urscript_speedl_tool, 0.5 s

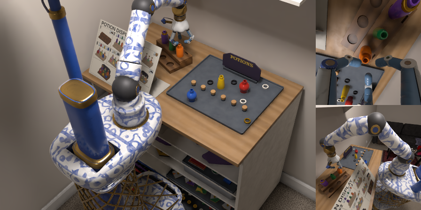R 30 1273 1715, 1 100 4, 79 -3 61, 35, tips 0 -26 133, 22 13 133, -22 13 132. Base. Camera 1409, -5 71 70, 100 7 0

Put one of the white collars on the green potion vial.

speedl(in_tool([-0.243, -0.013, -0.004, 0.00, 0.00, -0.17]), a=5)
rq_move(192)
set_thumb([0.000, 0.000, 0.000])
set_index([0.000, 0.000, 0.000])
set_middle([0.000, 0.000, 0.000])
set_base([0.000, 0.000, 0.000])
